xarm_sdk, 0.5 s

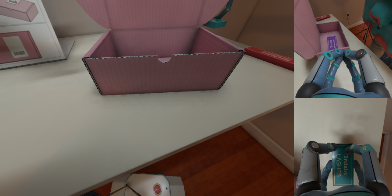R 632 -196 82, 41 22 -89, -22 -92 -32, 51, tips 0 -24 119, 14 0 117, 0 40 123, -40 0 123. L 357 174 179, -16 -90 -41, -74 -16 65, 3, tips 0 8 122, 6 0 123, 0 -8 123, -8 0 121. Base. Head 2 46. Camera 178 -17 136, 68 4 -73, 4 -100 -2
right.set_servo_cartesian([631.7, -195.6, 81.7, -160.0, -19.0, -20.1])
right.set_gripper_position(341)
right.move_thumb(0.0, -24.4, 119.2)
right.move_index(13.7, 0.0, 116.6)
right.move_middle(0.0, 39.7, 122.8)
right.move_ring(-39.9, 0.0, 122.6)
left.set_servo_cartesian([357.3, 174.4, 179.0, 122.1, -39.8, -32.1])
left.set_gripper_position(22)
left.move_thumb(0.0, 8.4, 122.1)
left.move_index(6.4, 0.0, 123.2)
left.move_middle(0.0, -8.3, 122.8)
left.move_ring(-8.0, 0.0, 121.4)
base.move(0.0, 0.0, 0.0)
head.move(2.2, 45.8)

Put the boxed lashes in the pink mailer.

right.set_servo_cartesian([581.7, -241.5, 101.3, -159.9, -19.1, -16.5])
right.set_gripper_position(251)
right.move_thumb(0.0, -28.0, 120.6)
right.move_index(19.0, 0.0, 119.0)
right.move_middle(0.0, 21.1, 118.3)
right.move_ring(-21.4, 0.0, 118.6)
left.set_servo_cartesian([356.5, 174.2, 179.5, 122.3, -39.9, -32.1])
left.set_gripper_position(1)
left.move_thumb(0.0, 6.7, 121.2)
left.move_index(0.5, 0.0, 120.0)
left.move_middle(0.0, -4.7, 121.2)
left.move_ring(-5.5, 0.0, 120.3)
